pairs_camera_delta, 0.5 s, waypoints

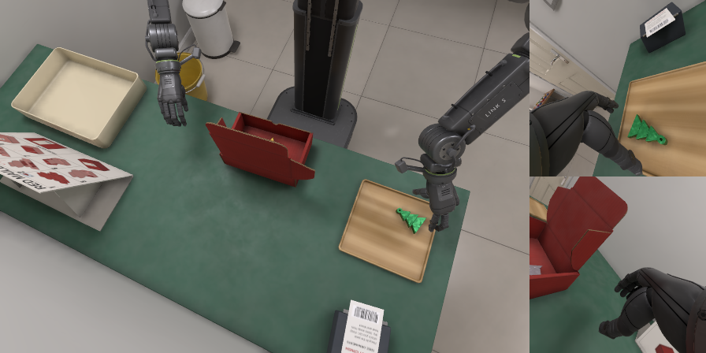R -228 -173 867, 11 65 75, 3 76 -66, 52, tips 13 7 105, 18 72 105, 3 72 105, -10 72 102, -23 74 92. L 402 82 771, 10 35 93, -29 -88 36, 81, tips 12 10 103, 20 -89 104, 5 -89 105, -8 -33 55, -18 -33 50. Base. Camera 869, -9 -35 -93

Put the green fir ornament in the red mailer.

R: position x=+0 y=+0 z=+0 grip=-1 thumb thumb_x=+0 thumb_y=+0 thumb_z=+0 index index_x=+0 index_y=+0 index_z=+0 middle middle_x=+0 middle_y=+0 middle_z=+0 little little_x=+0 little_y=+1 little_z=+0 | L: position x=-12 y=+11 z=+24 rotation rx=-2.6 ry=-10.3 rz=-28.1 thumb thumb_x=+0 thumb_y=+0 thumb_z=+0 index index_x=+0 index_y=+0 index_z=+1 middle middle_x=+0 middle_y=+0 middle_z=+0 ring ring_x=+0 ring_y=+0 ring_z=+0 little little_x=+1 little_y=+0 little_z=+0 | base forward=+0 left=+0 turn_left=+0.0
